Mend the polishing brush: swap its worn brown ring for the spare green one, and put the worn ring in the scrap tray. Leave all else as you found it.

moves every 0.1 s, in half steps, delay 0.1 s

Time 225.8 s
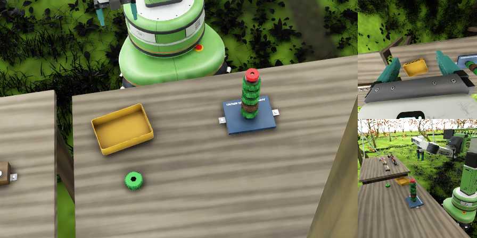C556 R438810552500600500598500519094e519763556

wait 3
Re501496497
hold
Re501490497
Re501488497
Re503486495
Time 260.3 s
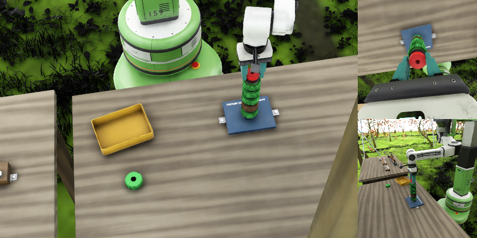C556 R540826503500600500401500488039e560760583

hold
R501498502500492500491
R501498502500454500500
R503498501500412500500e499508504
R503498501500390500500
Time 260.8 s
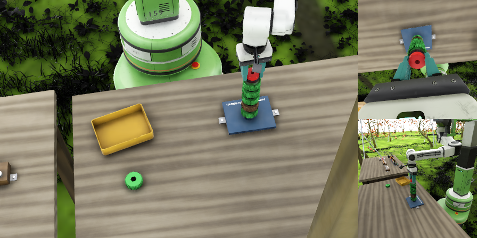C556 R540826503500600500406500466039e559761583

R503498501500386500500e499508504
R503498501500386500500
R503498503500386500500e499510504
R503498503500386500500
R503498503500386500500e499512504
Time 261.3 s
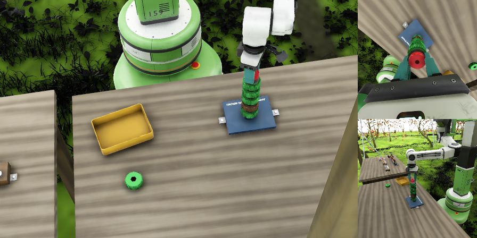C556 R540826503500600500481500402039e559764583

R504498505500386500500
R504498505502388499500
R504498505502388499500e499510503
R504498507502386499500
R504498507502386499500
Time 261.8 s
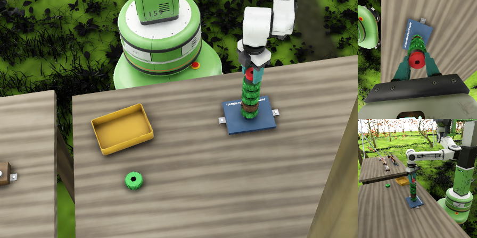C556 R540826502500600500575500434039e558768583

R502498508502386499500e497516503
R502498508502386499500e497514503
R502498508502386499500e497514503
R502498508502386499500e496520506
R501498508502386499500e495522504
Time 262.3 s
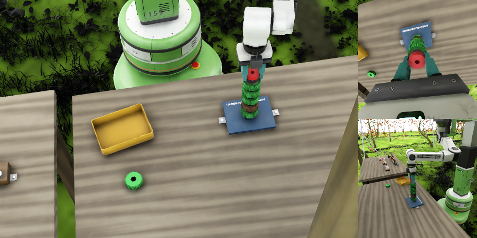C556 R541826502500600499595500531039e557772583

R501498508503386501500e494520502
R501498508501388502500e492524502
R500498506501388502500e492524502
R498498507501386502500
R498498507501386502500e496510501
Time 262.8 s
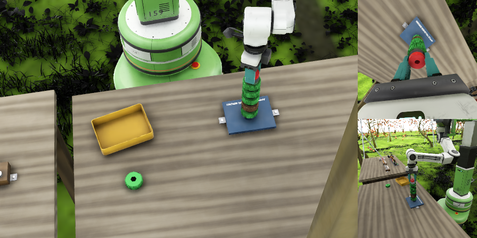C556 R541826502500600500522500598039e555779583

R497498505501386502500e501498502
R499498504501386502500
R499498504500388500510e492522501
R499498504500388500508
R499498503501394502500e489524499
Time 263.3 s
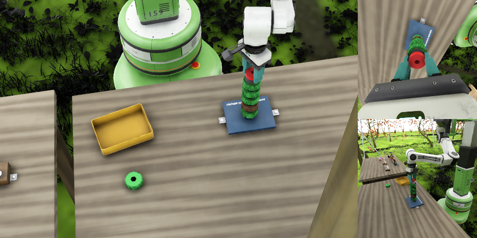C556 R541826503501600500427500568039e553782583

R499498503500432500500
hold
R498500501500496500500
R500500500
hold
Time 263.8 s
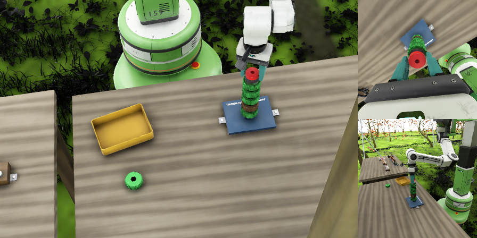C556 R541825503500600500406500533047e553784583

hold
hold
R500500500500546500500
R500500500500592500500e512476505
R500498500500610500500
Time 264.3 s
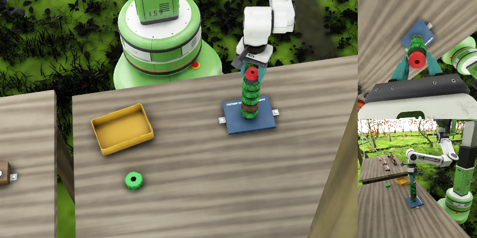C556 R541826503500600500422500562047e554782583

R500498500500612500500
R500498500500612500500e511472503
R499500503501612502500
R501498502501612502500
R500500500500612500500e508474499
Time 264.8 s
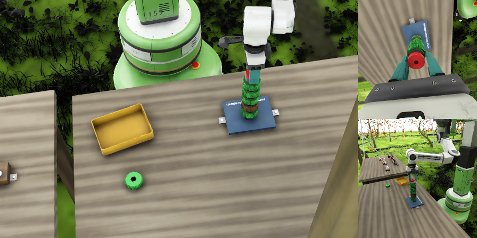C556 R541826503500600500514500599047e556775584

R500498500500612500500
R500498500500612500500
R500500500500612500500e506478498
R500500500500612500500
R500498500500612500500
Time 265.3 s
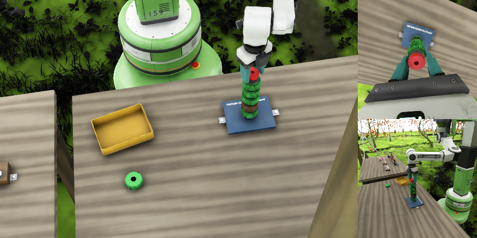C556 R541826503500600500592500538047e558769584

R498500501500612500500e504482501
R499500503500612500500
R500498500500612500500
R500498500500612500500e503482497
R500498500500612500500
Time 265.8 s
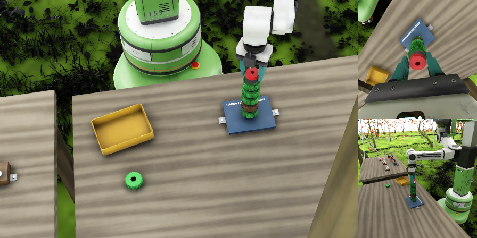C556 R541826503500600500580500440047e559765584

R500498500500612500500
R500500500500610500500e502486499
R500500500500612500500
R500498500500612500500
R498500501500612500500e502488499
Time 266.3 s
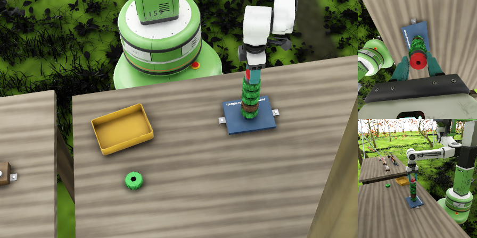C556 R541825503500600500489500401047e559762583

R500500500500612500500
R500500500500612500500
R500498500500612500500
R498498501500612500500
R499500503500604500500
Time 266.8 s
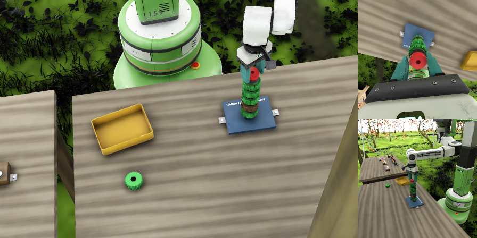C556 R541825503500600500409500459047e560760583

R501500502500566500500
hold
hold
R500500500500500500485
hold
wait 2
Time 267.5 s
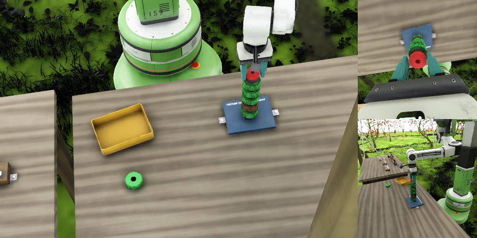C556 R541826503500600500401500488047e560760583

hold
hold
R502498499500492500500
R502498499500458500492
R502498499500420500500e499502498
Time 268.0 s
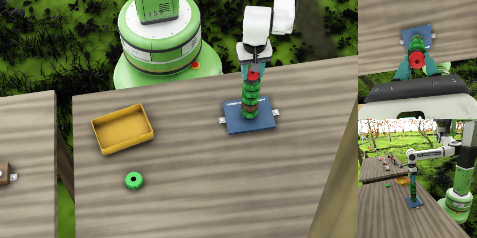C556 R540826503500600500402500482038e560760583

R503498501500402500500
R503498501500398500500
R504498501500398500500
R504498501500396500500e499508503
R505498503500396500500
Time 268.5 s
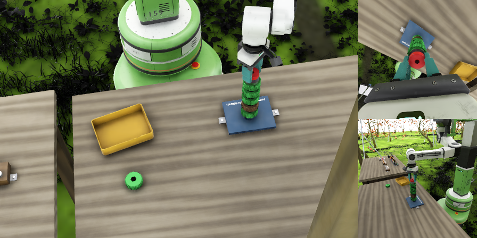C556 R540826503500600500452500412038e559763583

R505498503500396500500
R505498503500398500500e499510503
R506498504500398500500
R506498504500396500500
R506498506500396500500e499510504
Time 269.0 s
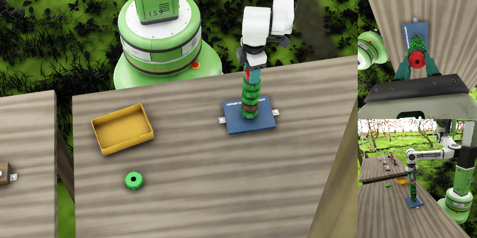C556 R540825502500600500542500409038e558766583

R504498507502396499500e499508504
R504498507502396499500e499510504
R505498509502398499500
R503498510502398499500
R503496510502396499500
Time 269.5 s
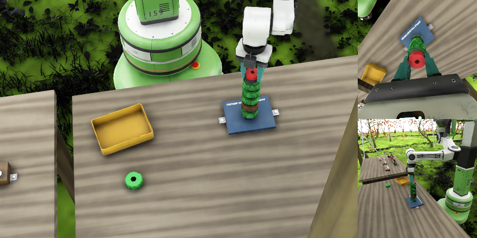C556 R540825502500600500598500480038e558770583

R503496510503404501500e497514505
R501496508503440501500
R501496508502476499500
R501498508
hold
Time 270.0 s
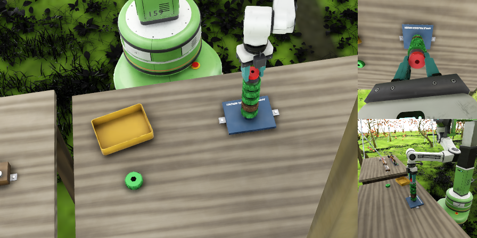C556 R541825502500600499594500535038e557772584

R501496508504500501504
R501486508
R499472509
R492460509502504499500
R483460506500512500500
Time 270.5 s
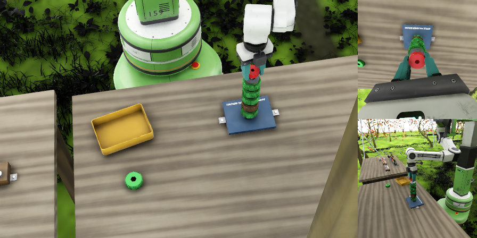C556 R540821503500600500594500534038e558770583

R466482505500522500500
R452506509500532500500
R444522510500536500500e496508495
R444526510500538500500
R444528510501538502500
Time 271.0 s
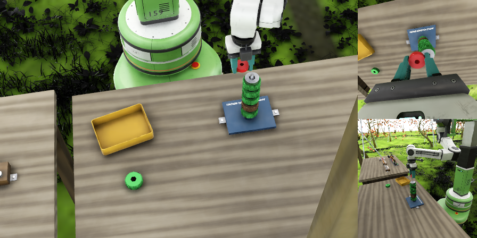C556 R530821505500600500600500510038e557770582

R446530509501536502500
R448532508500536500500
R451532510500538500500
R456534508500538500500
R460536507500536500500e494508489
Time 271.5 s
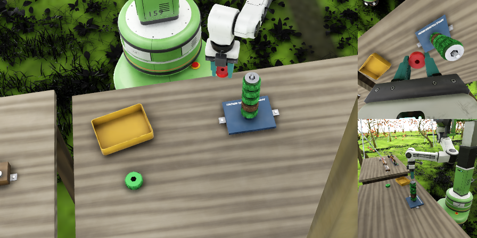C556 R516829508500600500597500475038e555775580

R462538506500536500500
R466538507500538500500
R471542507500538500500
R474544504500536500500
R478544503500536500500
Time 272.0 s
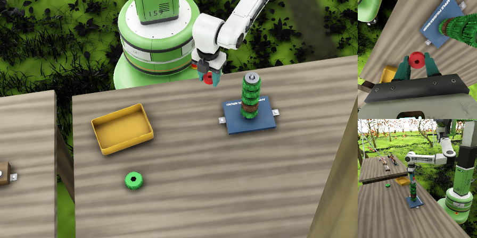C556 R507840509500600500582500443038e553779577

R480546504501536502500
R485548505500538500500
R488550502498538501500
R492550501498536501500
R494552502500536500500
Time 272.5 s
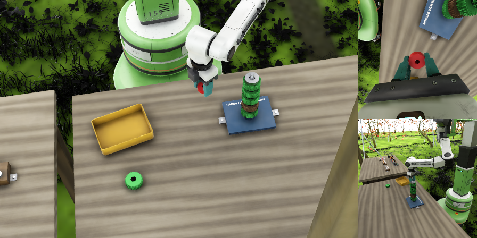C556 R502854510500600500558500418038e551784576

R496554501500536500500e493508492
R498556501500538500500
R500556500500538500500
R501554502500536500500
R500550500500532500500
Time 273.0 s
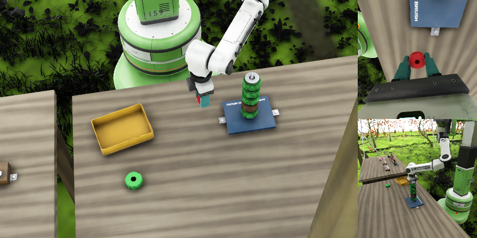C556 R502869510500600500526500404038e548787574

R500546500500528500500
R500536500500518500500
R500524500
R500518500
R500518500498500501526
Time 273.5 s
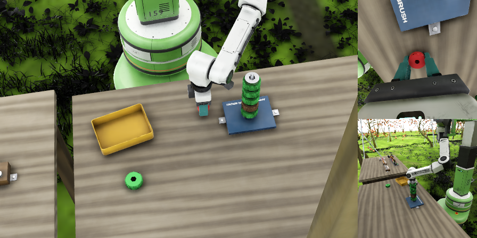C556 R502879510500600501509501400038e546790573

R501512502
hold
hold
hold
hold
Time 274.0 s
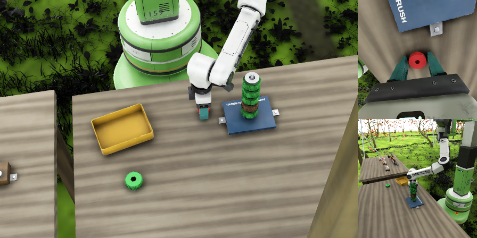C556 R502881510500600500509500400060e546791573

hold
hold
R500478500
R500452500501500497500
R506422500502506493500e522450489
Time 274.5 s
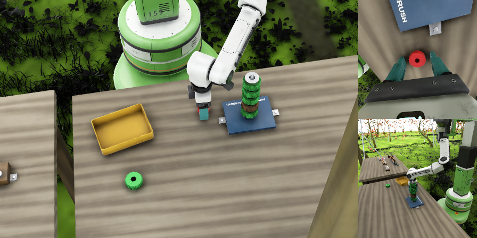C556 R502876510500600500509500400064e547789573

R511404501501512489516e524434484
R520406502500518481500e522426478
R525420505500522475500
R527436504500526473500
R527446506500526473500
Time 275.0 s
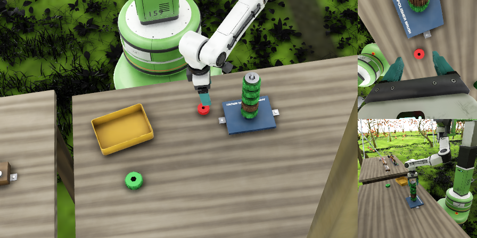C556 R507854511518598498492500400080e552771568

R529456505497526472500
R527462504495528472500
R527466506493528473500e504460492
R527468506491526473500e507484508
R527472506491526473500e507500517
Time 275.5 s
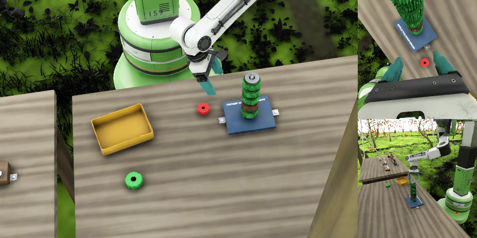C556 R515844512541590485467500406080e553760566

R525474507490526474500e507496517
R526476508488526475500e510500526
R526478508488526475500e512506532
R525480507486526475500e512510538
R527480506484526476500e516502543
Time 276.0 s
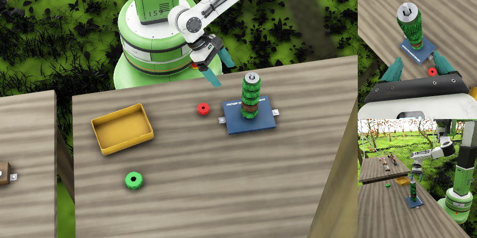C556 R522838514554576464445500417080e557761573

R532480502484528478500e516504556
R538482494483526478500e516514570
R546484481484522482500e515518579
R551486469487518485500e512506563
R552492458491512492500
